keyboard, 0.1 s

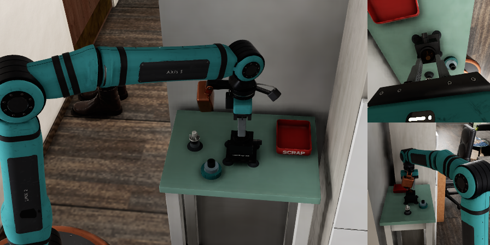R 109 958 1050, 0 100 0, -9 -1 -100, 34. Camera 1065, -4 66 75, 100 6 0

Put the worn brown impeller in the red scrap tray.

> f4
